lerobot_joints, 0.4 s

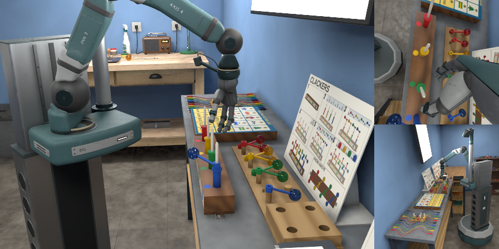R joints -46 20 104 57 -59, 378 296 189, 15 -59 -80, -20 77 -60, 65, tips 15 7 124, 24 87 126, 6 87 125. Torso joints 618. Base. Camera 1101 -461 541, -71 63 -32, 67 74 -2
{"j1.pos": -45.7, "j2.pos": 19.8, "j3.pos": 103.8, "j4.pos": 56.8, "j5.pos": -58.7, "grip.pos": 67, "thumb_x.pos": 14.7, "thumb_y.pos": 7.1, "thumb_z.pos": 124.3, "index_x.pos": 23.6, "index_y.pos": 86.8, "index_z.pos": 125.8, "middle_x.pos": 6.1, "middle_y.pos": 86.7, "middle_z.pos": 125.2, "t1.pos": 618.3, "forward.pos": 0.0, "left.pos": 0.0, "turn_left.pos": 0.0}

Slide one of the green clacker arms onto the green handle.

{"j1.pos": -45.2, "j2.pos": 32.1, "j3.pos": 88.4, "j4.pos": 59.4, "j5.pos": -25.0, "grip.pos": 68, "thumb_x.pos": 14.7, "thumb_y.pos": 7.1, "thumb_z.pos": 124.3, "index_x.pos": 23.6, "index_y.pos": 87.7, "index_z.pos": 125.8, "middle_x.pos": 6.1, "middle_y.pos": 86.9, "middle_z.pos": 125.2, "t1.pos": 618.3, "forward.pos": 0.0, "left.pos": 0.0, "turn_left.pos": 0.0}
